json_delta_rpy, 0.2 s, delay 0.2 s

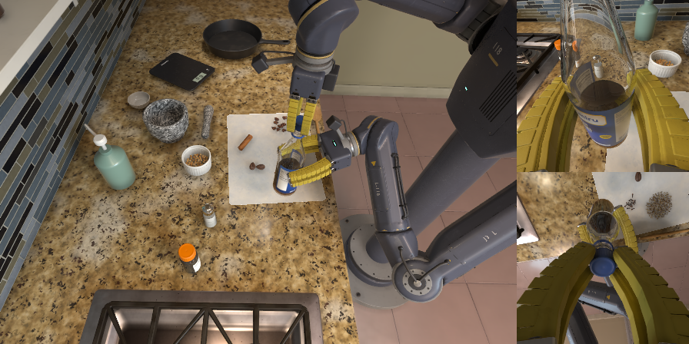R 613 116 324, 0 0 -100, -37 -93 0, 18. L 628 117 174, 95 15 -27, 16 -99 1, 62. Camera 758 575 788, -8 -59 -81, -100 9 4

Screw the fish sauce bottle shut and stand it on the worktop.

{"right": {"position": {"x": -0.8, "y": 0.0, "z": -4.0}, "grip": 0.13}, "left": {"grip": 0.46}}
